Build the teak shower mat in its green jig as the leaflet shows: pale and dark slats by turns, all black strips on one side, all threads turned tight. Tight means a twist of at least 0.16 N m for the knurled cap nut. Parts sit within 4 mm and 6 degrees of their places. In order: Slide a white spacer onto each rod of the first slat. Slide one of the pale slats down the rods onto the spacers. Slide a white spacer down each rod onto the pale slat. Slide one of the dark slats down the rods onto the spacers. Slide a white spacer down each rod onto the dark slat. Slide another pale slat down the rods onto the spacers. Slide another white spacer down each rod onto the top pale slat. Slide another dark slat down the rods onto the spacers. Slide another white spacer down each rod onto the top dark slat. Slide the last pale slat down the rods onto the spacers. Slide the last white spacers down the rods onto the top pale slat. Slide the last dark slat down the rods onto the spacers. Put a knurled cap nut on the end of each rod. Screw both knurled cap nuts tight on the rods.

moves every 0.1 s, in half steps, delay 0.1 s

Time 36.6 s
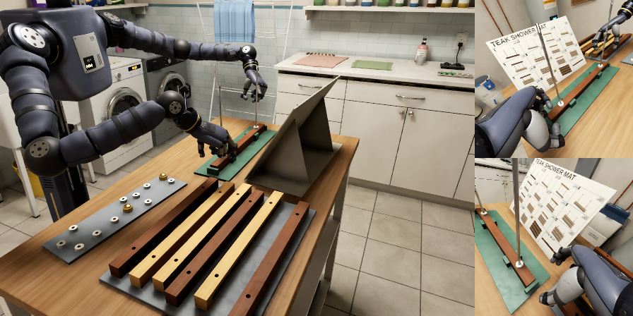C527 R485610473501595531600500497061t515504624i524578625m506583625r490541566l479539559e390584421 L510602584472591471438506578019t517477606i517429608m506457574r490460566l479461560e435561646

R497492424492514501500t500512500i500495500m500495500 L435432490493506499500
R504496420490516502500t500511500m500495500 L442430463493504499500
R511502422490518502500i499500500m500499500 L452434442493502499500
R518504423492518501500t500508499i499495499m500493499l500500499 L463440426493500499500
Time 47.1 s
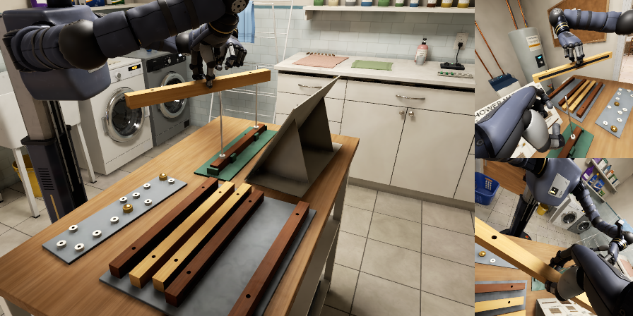C527 R486551464500600500440500580021t515528624i524565626m506565625r491540559l479538554e434524431 L491560530474585455446526580019t517477606i517429608m506457574r490460566l479461560e442554631

R499498503 B500500572
L499498503 B500500573
B500500572
B500500568
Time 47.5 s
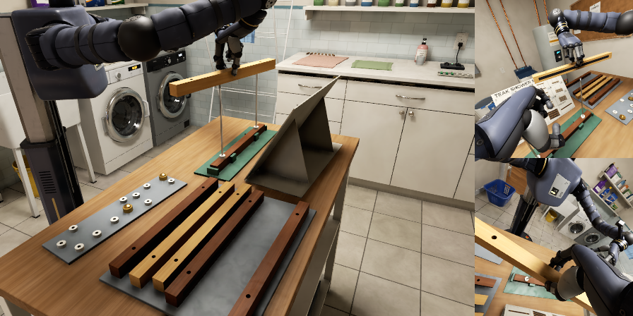C527 R499551496500600500423500564021t515528624i524565626m506565625r491540559l479538554e457524453 L490560561485585450430526566019t517477606i517429608m506457574r490460566l479461560e419554648

L497500499 B500500562
B500500554
R498498496 B500500544
L498498496 B500500532
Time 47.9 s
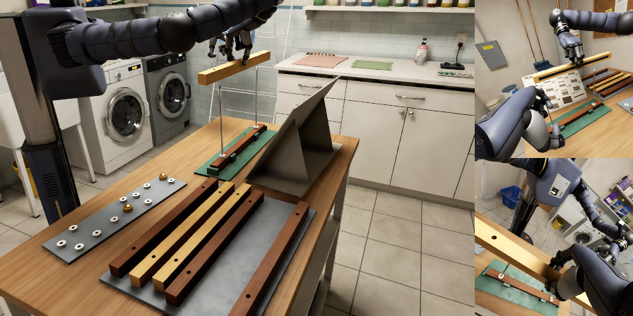C527 R504551524500600500413500549021t515528624i524565626m506565625r491540559l479538554e470524472 L483560586494585448419526552019t517477606i517429608m506457574r490460566l479461560e399554658

R500498496 L500498496 B500500519
R500498494
L502500495
L500500496
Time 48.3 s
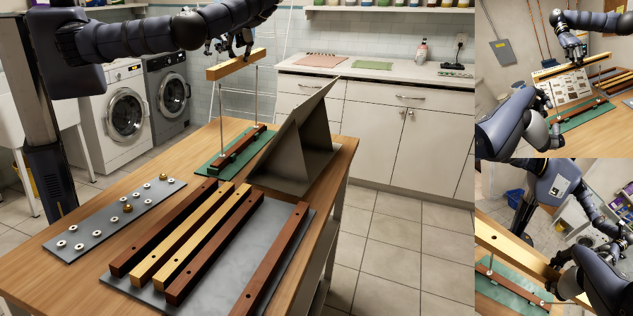C527 R505551531500600500410500544021t515528624i524565626m506565625r491540559l479538554e472524475 L481560592497585448416526548019t517477606i517429608m506457574r490460566l479461560e395554659

R499498498500502500500
hold
hold
R498498501
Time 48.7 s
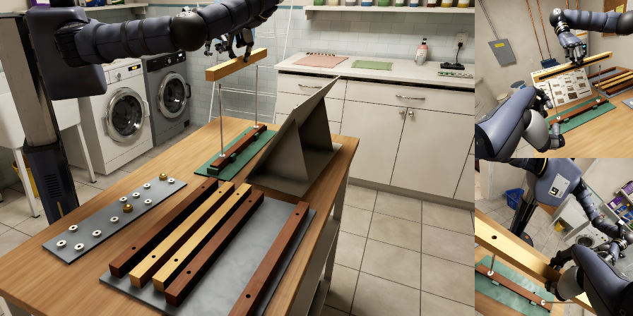C527 R505551530500600500411500545021t515528624i524565626m506565625r491540559l479538554e472524475 L481560592497585448416526548019t517477606i517429608m506457574r490460566l479461560e396554659

hold
hold
hold
hold
Re497482497
